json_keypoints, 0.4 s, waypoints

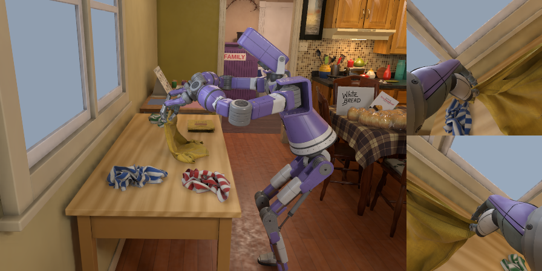R 657 -127 1015, 27 0 -96, 96 4 27, 0, tips 17 44 122, 22 58 125, 4 55 124, -13 53 121. L 655 132 1016, 27 0 -96, -96 3 -27, 0, tips 16 -42 123, 22 -57 126, 4 -57 125, -12 -52 122. Base. Camera 508 1755 1450, -2 -95 -30, -100 1 2
{"right": {"points": [623.9, -127.6, 1130.8, 646.9, -127.8, 1012.6, 666.2, -127.0, 1018.0], "thumb": [16.7, 44.3, 121.7], "index": [21.6, 57.9, 124.9], "middle": [3.7, 55.2, 123.7], "ring": [-12.8, 53.0, 121.3]}, "left": {"points": [622.7, 131.5, 1131.0, 645.5, 132.2, 1012.7, 665.2, 131.6, 1018.3], "thumb": [15.9, -41.6, 123.0], "index": [22.1, -57.5, 125.8], "middle": [3.7, -56.8, 125.1], "ring": [-12.5, -51.6, 121.8]}, "base": [0.0, 0.0, 0.000]}

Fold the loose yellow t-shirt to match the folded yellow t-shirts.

{"right": {"points": [665.0, -127.7, 1084.0, 691.1, -127.8, 966.5, 710.2, -127.0, 972.4], "thumb": [17.1, 52.6, 118.4], "index": [20.3, 49.7, 121.7], "middle": [3.8, 54.2, 123.2], "ring": [-12.8, 52.9, 121.3]}, "left": {"points": [664.2, 131.2, 1083.4, 689.9, 132.0, 965.7, 709.0, 131.4, 971.6], "thumb": [16.7, -54.8, 117.8], "index": [20.8, -46.4, 121.7], "middle": [4.3, -52.5, 123.1], "ring": [-12.5, -51.5, 121.8]}, "base": [0.0, -0.1, 0.000]}
